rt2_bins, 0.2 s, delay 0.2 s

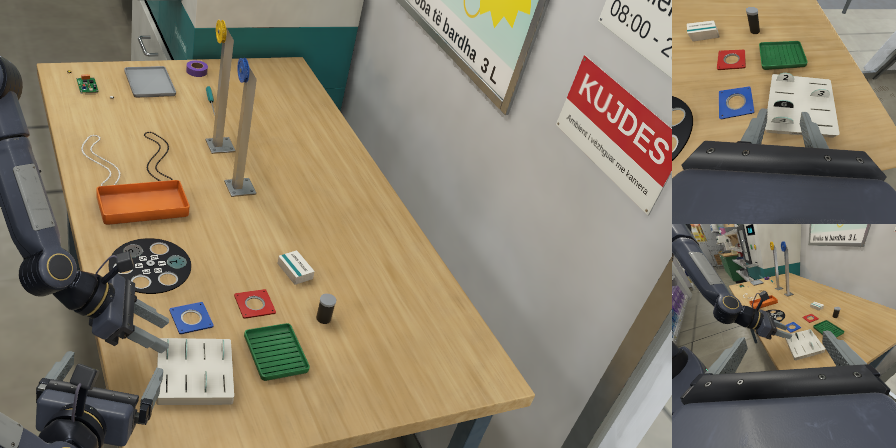R 354 -237 245, 57 78 -27, 81 -58 2, 110. L 501 -41 65, 74 -28 -61, -36 -93 0, 47. Camera 126 -936 1109, 48 62 -61, 85 -49 18

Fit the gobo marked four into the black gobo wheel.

0 128 128 128 128 128 128 0 130 127 119 128 128 128 146
